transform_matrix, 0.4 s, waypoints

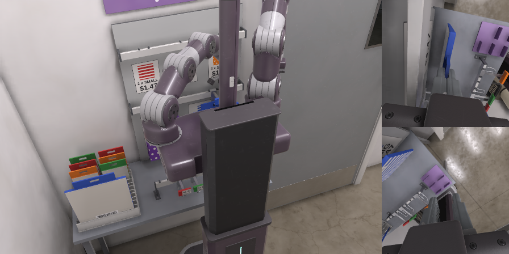R 279 -356 462, 0 0 -100, -49 -87 0, 26. L 426 -201 337, 4 0 -100, -100 -1 -4, 5. Base. Camera -790 313 1184, 77 -20 -61, -30 -95 -6
right matrix: 0.871 -0.491 -0.002 0.279 -0.491 -0.871 -0.003 -0.356 0.000 0.003 -1.000 0.462; gripper: 0.026
left matrix: 0.010 -0.999 0.040 0.426 -1.000 -0.010 -0.002 -0.201 0.003 -0.040 -0.999 0.337; gripper: 0.005
base: 0.000 0.000 0.000

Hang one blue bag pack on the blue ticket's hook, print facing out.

right matrix: 0.871 -0.491 -0.002 0.279 -0.491 -0.871 -0.004 -0.356 0.000 0.004 -1.000 0.462
left matrix: 0.010 -0.999 0.040 0.427 -1.000 -0.010 0.000 -0.201 0.001 -0.040 -0.999 0.337; gripper: 0.020
